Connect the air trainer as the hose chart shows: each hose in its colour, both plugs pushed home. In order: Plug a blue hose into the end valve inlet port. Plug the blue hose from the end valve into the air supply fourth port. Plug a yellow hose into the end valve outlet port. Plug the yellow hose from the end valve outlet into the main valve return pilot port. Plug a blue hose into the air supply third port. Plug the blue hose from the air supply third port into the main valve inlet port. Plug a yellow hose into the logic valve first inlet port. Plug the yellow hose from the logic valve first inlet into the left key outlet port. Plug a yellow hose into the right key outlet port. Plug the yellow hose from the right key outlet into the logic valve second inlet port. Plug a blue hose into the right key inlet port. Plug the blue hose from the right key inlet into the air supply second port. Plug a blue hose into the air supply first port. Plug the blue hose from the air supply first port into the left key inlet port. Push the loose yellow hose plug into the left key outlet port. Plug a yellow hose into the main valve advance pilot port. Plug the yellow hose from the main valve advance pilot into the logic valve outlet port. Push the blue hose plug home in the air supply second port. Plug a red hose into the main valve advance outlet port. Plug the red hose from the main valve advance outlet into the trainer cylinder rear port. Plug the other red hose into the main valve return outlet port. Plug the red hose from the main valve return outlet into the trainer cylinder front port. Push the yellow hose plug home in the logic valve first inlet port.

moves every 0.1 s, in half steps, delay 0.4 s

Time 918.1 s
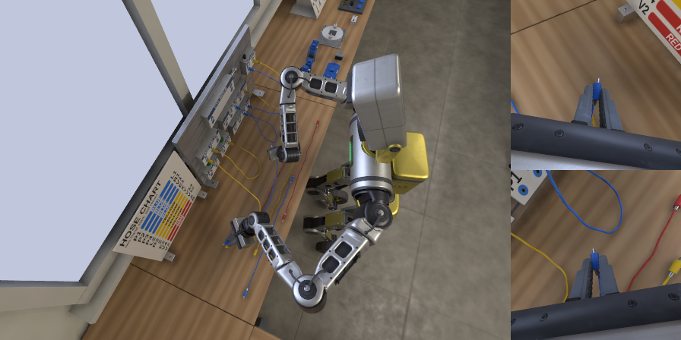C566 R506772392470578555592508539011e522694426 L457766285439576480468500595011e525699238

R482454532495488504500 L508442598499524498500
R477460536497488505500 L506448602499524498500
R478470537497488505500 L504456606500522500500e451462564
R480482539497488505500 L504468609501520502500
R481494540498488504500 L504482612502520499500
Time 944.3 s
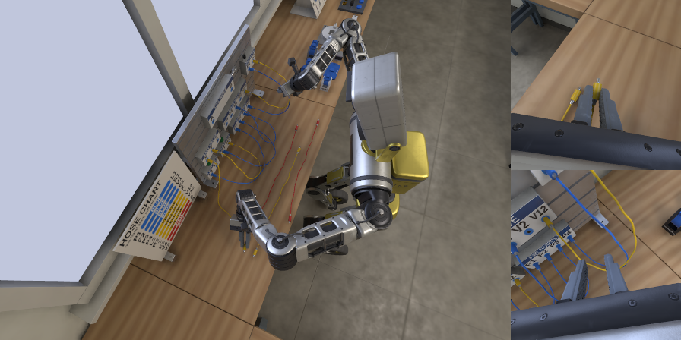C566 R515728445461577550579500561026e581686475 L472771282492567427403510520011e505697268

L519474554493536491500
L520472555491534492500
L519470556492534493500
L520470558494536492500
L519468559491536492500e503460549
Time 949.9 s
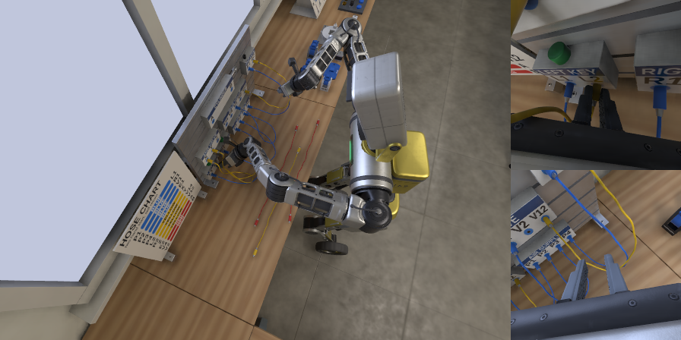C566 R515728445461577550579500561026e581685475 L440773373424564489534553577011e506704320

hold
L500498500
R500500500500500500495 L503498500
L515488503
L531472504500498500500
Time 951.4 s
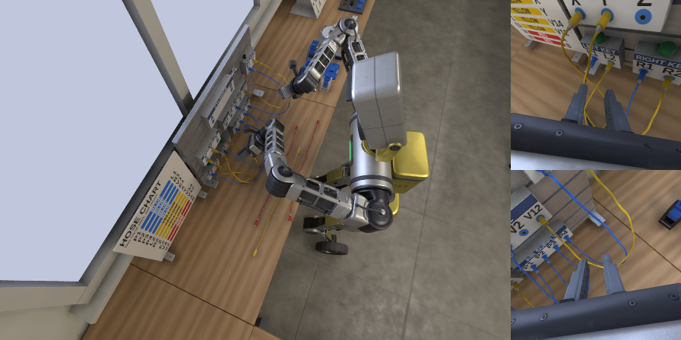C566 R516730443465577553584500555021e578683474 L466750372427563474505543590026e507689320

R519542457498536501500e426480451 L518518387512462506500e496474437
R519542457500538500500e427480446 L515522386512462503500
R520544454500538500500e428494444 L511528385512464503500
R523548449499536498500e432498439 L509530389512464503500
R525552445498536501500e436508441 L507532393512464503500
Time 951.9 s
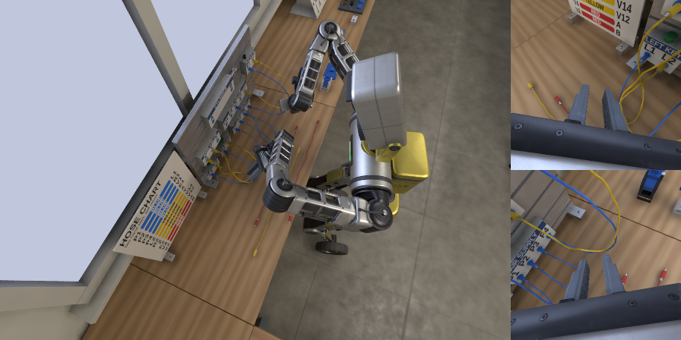C566 R521740434483577562596500526021e558679465 L477747345435564459473530591021e505680306

R527554441498538501500e439528441 L504536392514464504500
R529558434500538500500 L501538395514464504500
R531564430500536500500 L500540396512466503500e518532410
R531570430498530501500 L500544396512466503500
R529572439498526501500 L499550402512466506500
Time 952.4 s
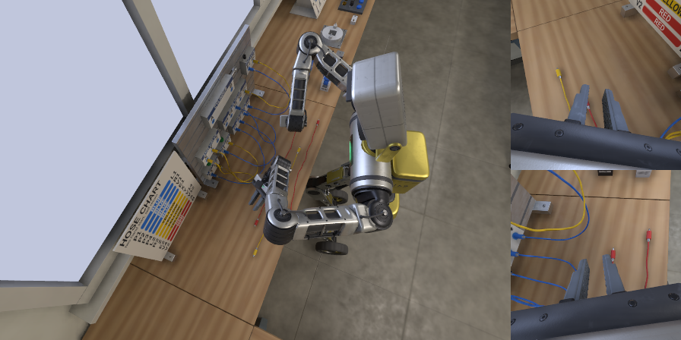C566 R527753420506577564600500491021e539677449 L480755315449568448442518580021e504681283

R522570457499520498500 L501560410512466506500
R513562474499514498500 L501566423514466504500e527546443
R506544488498508501500 L500560449510474503500e519550460
R502526496498504501500 L500544477507484502500
R500512500 L501524494504492502500
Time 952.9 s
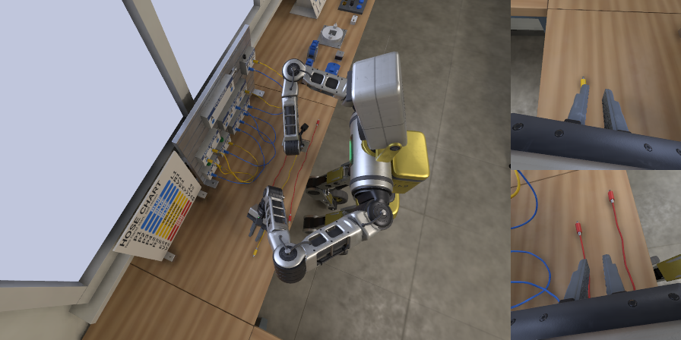C566 R535772402524576560593500462021e525692433 L480768287464573442419506558021e509689259

R500504500
L500500500
hold
hold
hold
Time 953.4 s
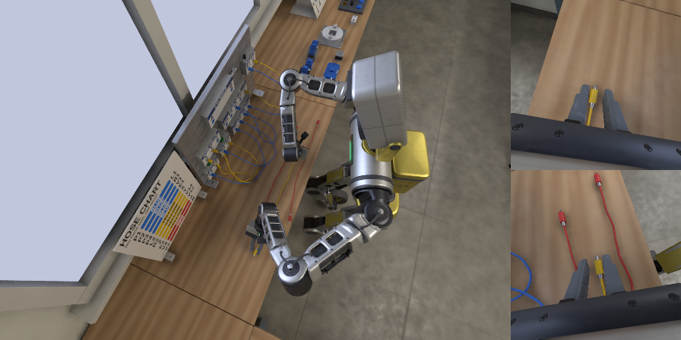C566 R536780400528577558590500457021e523700429 L480780277473577442410500543021e513699251

R500508500 L500508500
R499516498 L500518500
R499526498 L498530501
R499532498500498500500 L498534501498498501500
R499530498 L498530501
R500522500 L500522500500500500500
L500512500
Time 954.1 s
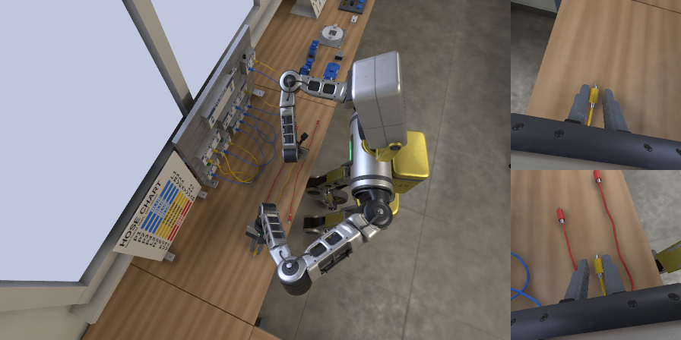C566 R536783399528577558590500457021e522701428 L480783277473577442410500543021e513700251

hold
R500502500
R500502500500500500478 L500502500502500499479
hold
hold
hold
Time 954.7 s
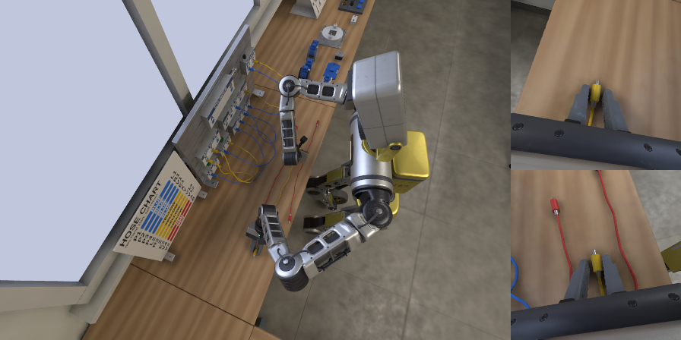C566 R536788399527577558591500458021e522705427 L480788277473576441409500542021e512704254

hold
L502502499500500500500
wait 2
R498488497500496500500 L500498500
R495470494500492500500 L501492502
R489446489500482500500 L501482504500502500500
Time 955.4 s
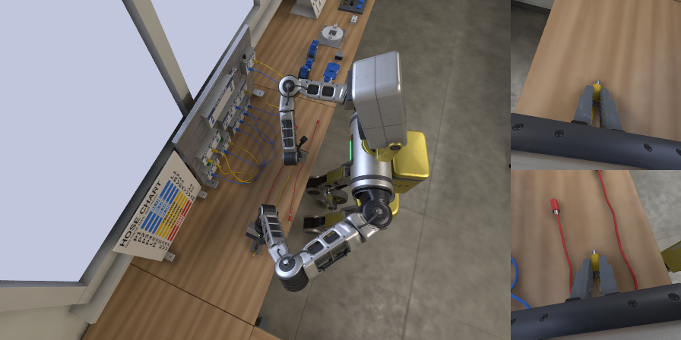C566 R536788399527577558591500458011e522705427 L480788277473576441409500542011e512704254

R483430485500472500500 L501476507500506500500
R479424486500466500500 L500472510500512500500
R473422488500464500500 L497468512500516500500
R467424490500462500500 L496464514500518500500
R461428492502462499500e510426484 L494462515500520500500
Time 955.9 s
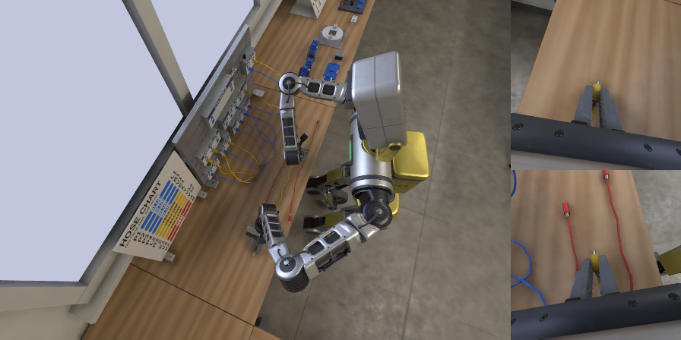C566 R534780398521577561595500468011e521701426 L480786278472576442410500543011e512703253

R453432496503462500500e516418482 L492460519500522500500
R449434500501462502500e521432501 L490456520500524500500
R440440504500462500500e522454515 L486450524500526500500
R433446509500462500500e524462524 L484448528500530500500
R431448509500462500500 L482448529499532498500
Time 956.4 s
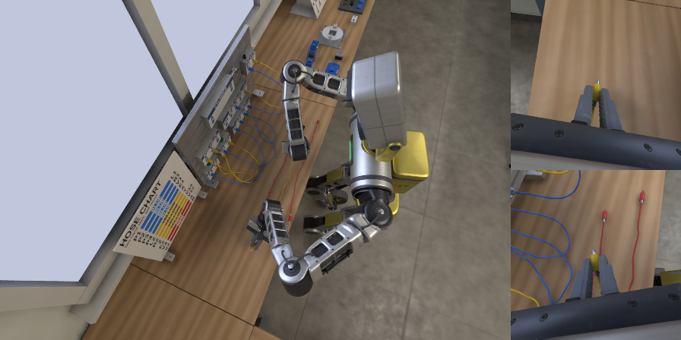C566 R525759395498577564600500503011e523684423 L479776282463576447418500558011e513698251

R432450508500462500500 L480446533500532500500
R432450508500462500500 L481448543500534500500
R434450506501462502500 L481452550500534500500
R438454508501466502500 L484458561500536500500e497472515
R442460507500468500500 L489462570500538500500e493472521
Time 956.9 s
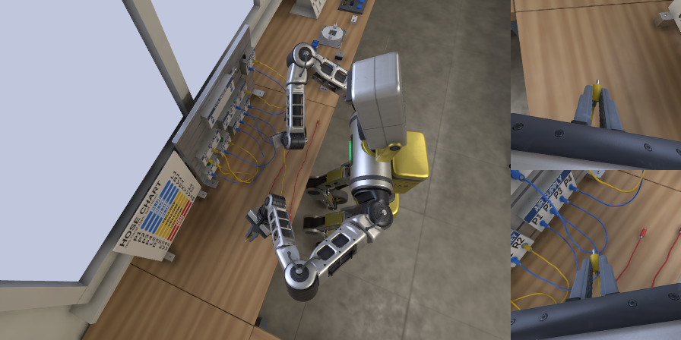C566 R508743396476577559593500538011e529670427 L475762289450577459437501578011e516690248

R447472506500472500500 L494468573500538500500e492478522
R451484508500476500500 L495474575500538500500e490482520
R455496510500478500500e506516523 L497478576500538500500e487486523
R457506511500478500500 L499480580500538500500e489486524
R459514509498478501500 L502482580502538499500e490486526
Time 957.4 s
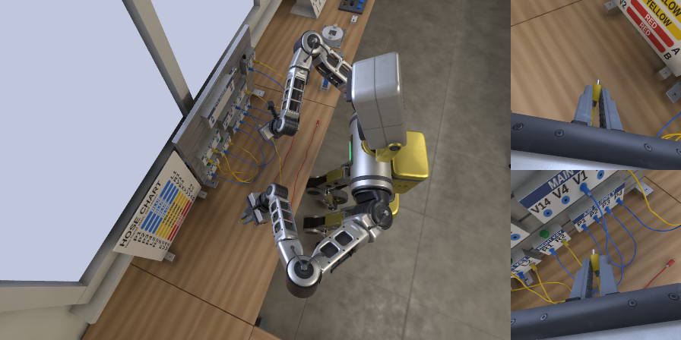C566 R491731398458577549575500566011e536665435 L471750305439577478467501594012e517682250

R462520510498480501500 L503484579502538499500
R462524510500480500500 L503486579500538500500
R465528510500478500500 L503490579500538500500
R467530510500478500500 L505490575501536502500
R471530508500480500500 L507490571501534502500
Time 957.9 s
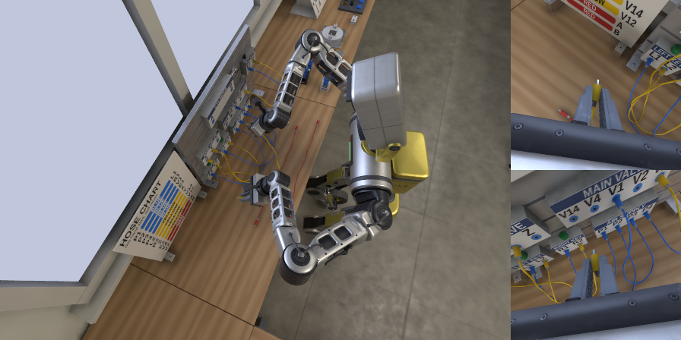C566 R479732400449577538560500580011e537669441 L470744327436577501503501600012e513678258

R479522506500484500500 L505494552502524499500
R487514503501490502500 L503498530502514499500
R494508502 L503498513500508500500
L501500504
hold
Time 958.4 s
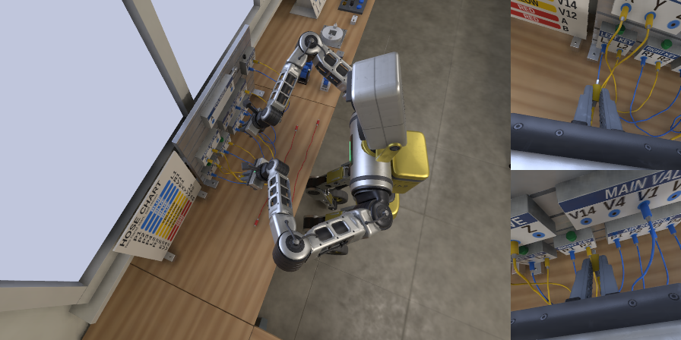C566 R470739403442577528543500590011e537674445 L472742347440577522536501593012e510677266

hold
R484500505497500500500
R469500512
R464502516
R466500514499498498500
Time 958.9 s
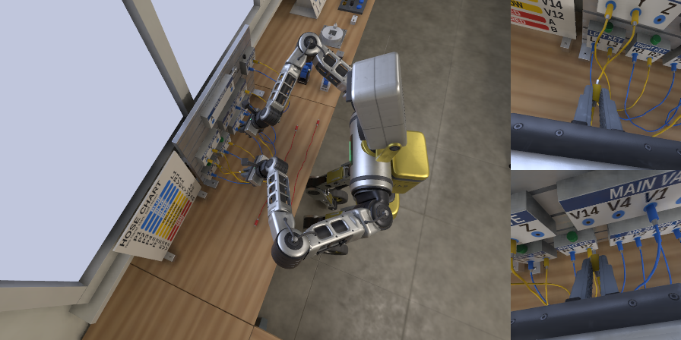C566 R468741403441576527541499591011e538676446 L472741350441577525540501591012e509677267

R473500514
R480500510
R489500506
hold
hold
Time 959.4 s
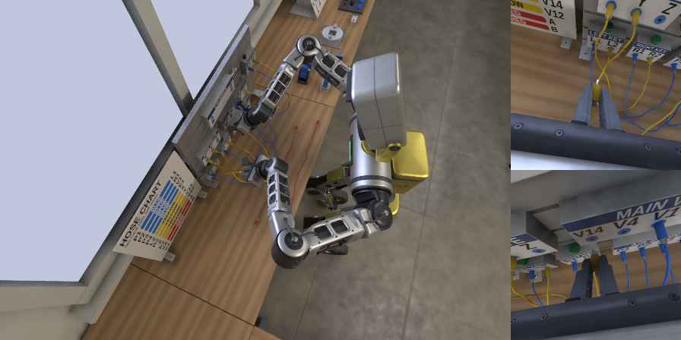C566 R460741407442577525540501592011e537678446 L472741350441577525540501592012e509677267

R493500501501502502500
R485500504
R482500506501500502500
R481498508
R476498511
R471498512
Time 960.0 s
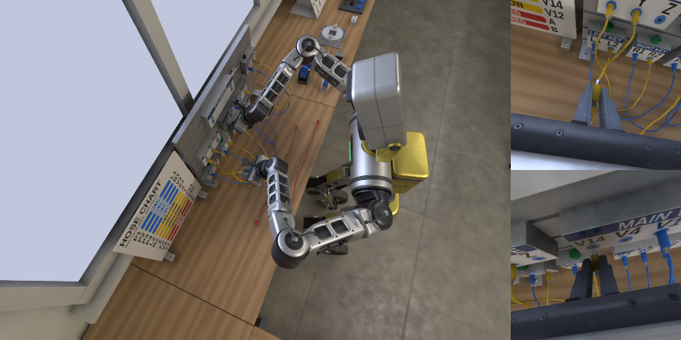C566 R458741408442577525540501592011e536678446 L472741350441577525540501592012e509677267

R473498511
R482498506
R492498503
R503500498
R505500496
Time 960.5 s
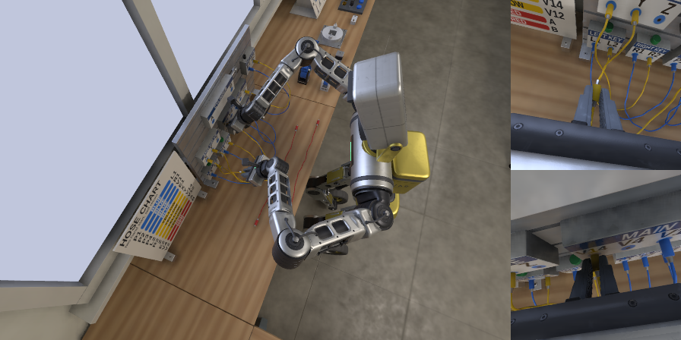C566 R455741409442577526541500591011e535679445 L472741350441577525540501592012e509677267

hold
hold
hold
R503498498499500498515
hold
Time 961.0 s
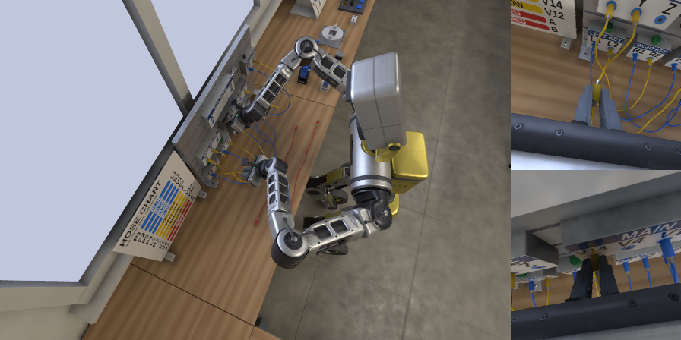C566 R455741409441576526541500591011e535679445 L472742350441577525540501592012e509677267

R502498499500500500500
hold
R506494498
R517480492
R531464491500508500500
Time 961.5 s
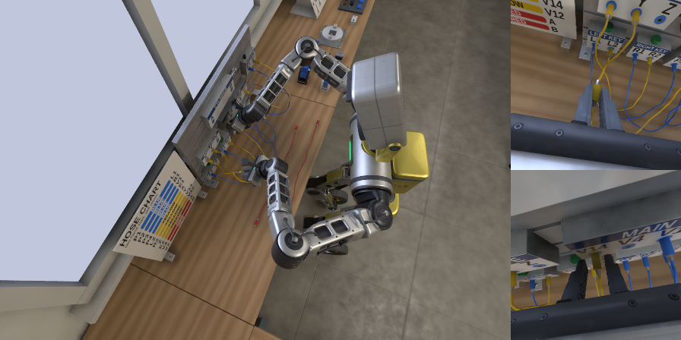C566 R455741409441577526541500591026e535679445 L472741350441577525540501592012e509677267

R549450492500520500500
R563450499500530500500e514458492 L498500504
R574460513500536500500 L496500511
R580472524502540499500 L490500526
R583478528500540497500 L483500544
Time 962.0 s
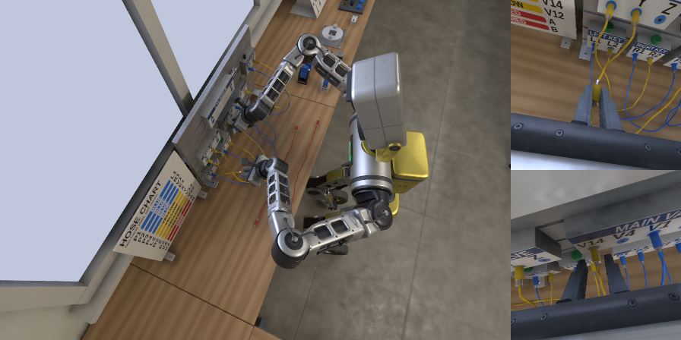C566 R461735407442576529545501589026e537676446 L472741350441577525540501592012e509677267

R585478530499540498500 L477500559
R584478533500540500500 L475500568e485500568
R585480530500540500500 L474500574e488500573
R585480530500540500500 L473500575
R585478530500538497500e533474510 L473500572
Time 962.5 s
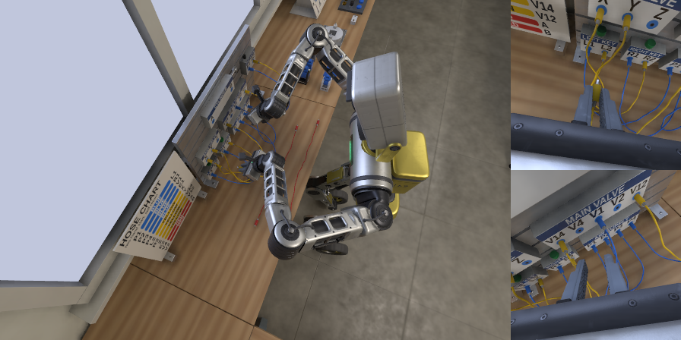C566 R482726412455577546572501569026e542668446 L469742357441577525540501592012e507677273

R583478528500538497500e541456501 L475500563
R571482523502534499500e542454495 L481498548
R552488518500524500500e532468495 L489498531
R530494509499514498500 L494498518
R512498503
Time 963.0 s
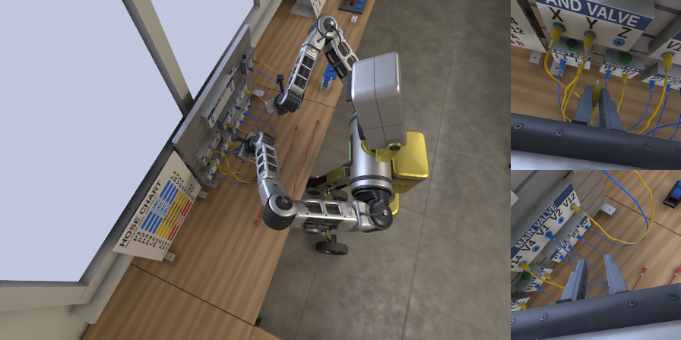C566 R502720420472577558590501543026e550663450 L462742375441577525540501592012e504679293

hold
hold
L485498504
L469498509502500499500
L463500514
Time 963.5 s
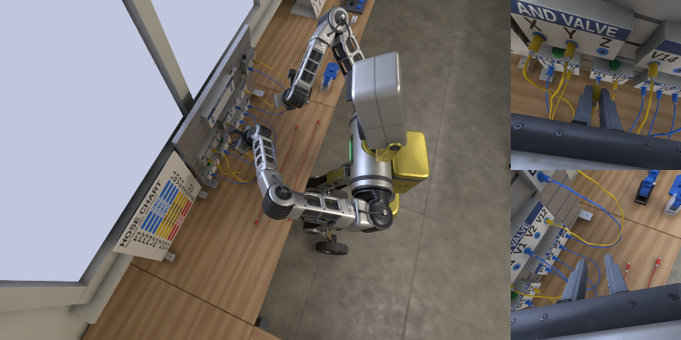C566 R514718423484577562597500525026e557656450 L459741383441577525540501592012e504680300

L466500514
L473498514
L480500510
L489500506
L496500501501500502500
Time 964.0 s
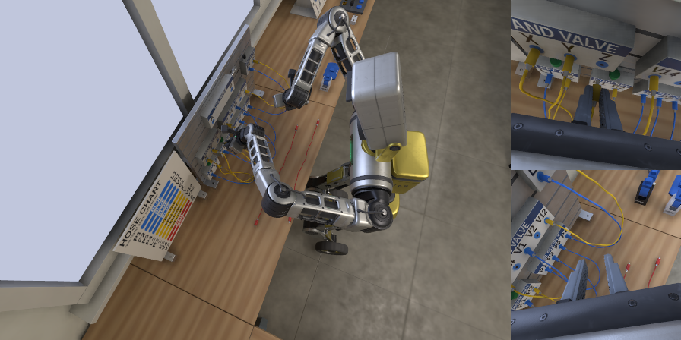C566 R514718423484577562597500525026e557656450 L453741385442577526540500592012e504682303

hold
hold
L498498501
L497498502497500500500
L492498503
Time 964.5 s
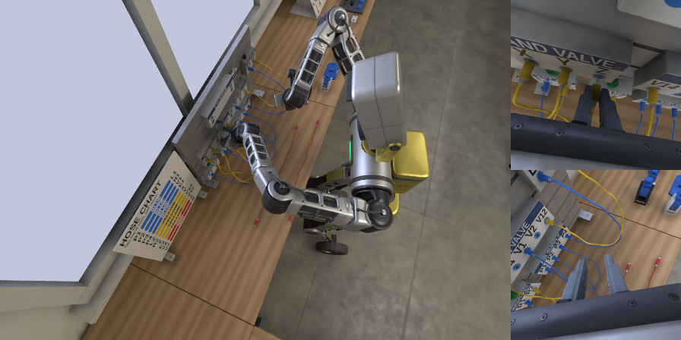C566 R514718423484577562597500525026e557656450 L449741387441577526540500591012e504684305

L487500506
L485500507
L481498508
L475498510
L472498509502500503500
R497502502 L475498510
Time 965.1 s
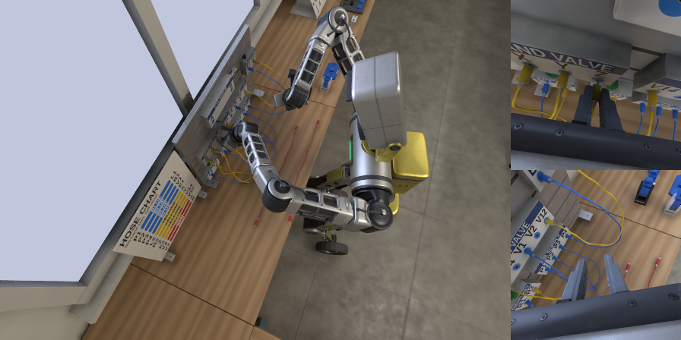C566 R514718423484577562597500525026e557656450 L448741388442577525540501591012e504685307

L482498506
L491498502
L502498496
L505498496
hold
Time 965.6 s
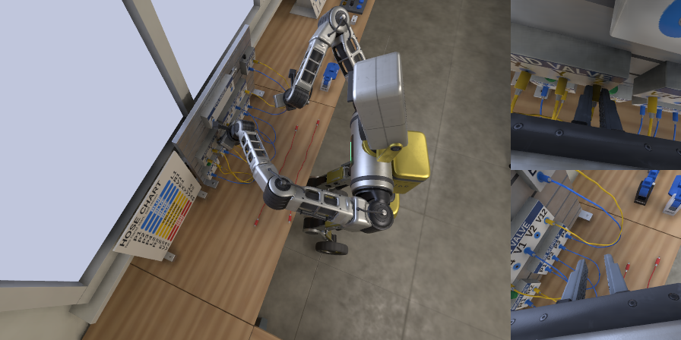C566 R515717423484577562597500525026e557656450 L446741389443579525540501591012e504686310

L503498498
hold
L503498498500500500515
hold
hold
